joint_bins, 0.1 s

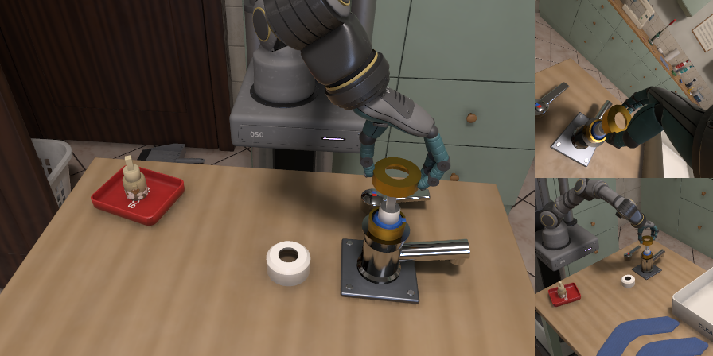R joints 142 -47 122 59 75 93 -91, 543 182 171, -1 -1 -100, 10 99 -1, 46, tips 13 12 104, 17 70 105, 3 70 105. Torso joints 458. Camera 985 105 516, -76 -12 -63, -14 99 -3

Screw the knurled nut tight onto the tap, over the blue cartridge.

129 128 128 127 128 128 128 98 128 128 128 128 128 128 128 128 128 128
